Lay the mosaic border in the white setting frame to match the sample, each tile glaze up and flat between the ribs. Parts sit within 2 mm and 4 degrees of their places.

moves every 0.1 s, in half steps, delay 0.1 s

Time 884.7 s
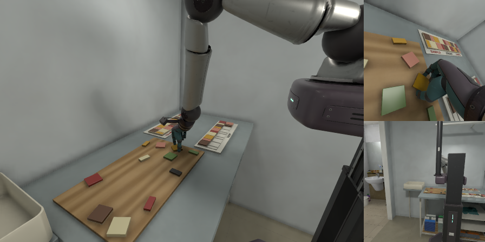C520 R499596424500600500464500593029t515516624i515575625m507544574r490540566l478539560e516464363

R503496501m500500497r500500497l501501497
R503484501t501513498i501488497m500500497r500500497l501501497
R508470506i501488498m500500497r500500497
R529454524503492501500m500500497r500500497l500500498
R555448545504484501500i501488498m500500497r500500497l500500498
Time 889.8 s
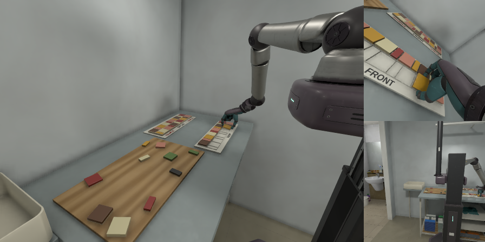C520 R577594491486599508413484546030t515515624i515575625m507545563r490542556l478541551e585473439

R498482494t500495500i500512500m500499506r500499504l500498505
R490468489i500507500m500500506r500499508l500499504
R467458471i500501500m500500506l500499503
R441456448499502498500t500501500i500498500m500500505l500500502
R416462429499504498500i500498500r500500502
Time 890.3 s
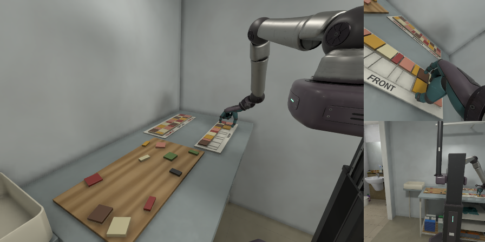C520 R574589488486599508413484546041t515509624i515586626m507544571r490540564l478540556e583468438

R403468416497506497500m500500502l501500502
R400476411497506497500r500500501
R397480409l501500502
R397486409499504498500
R397488409499504496500
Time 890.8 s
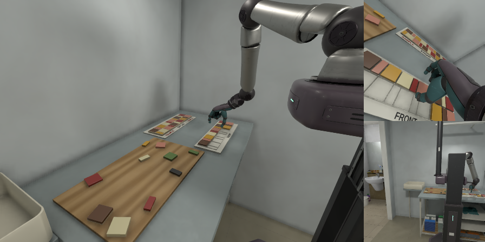C520 R552583470488599507414486550039t515510624i515584625m507544574r490540566l479539558e569455430

R397490409497506497500
R397490409497506497500e421476439
R398492411e420482434
R397494409499504498500
R398496411499506496500
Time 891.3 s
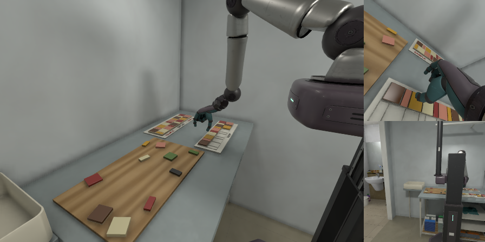C520 R528581450491599506416489553039t515510624i515584625m507544574r490540566l479540559e553448417

R398496411
R397498409497506497500
R397498409
R396498412499506498500
R396498412499504498500
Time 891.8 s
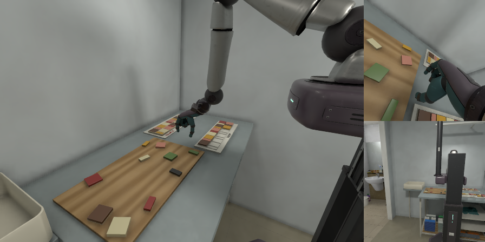C520 R505581430493600504418492557039t515510624i515584625m507544574r490540566l479540559e537446399

R398500411499506498500
R398500411497504499500
R398502411497506497500
R398502411
R398504411499506498500
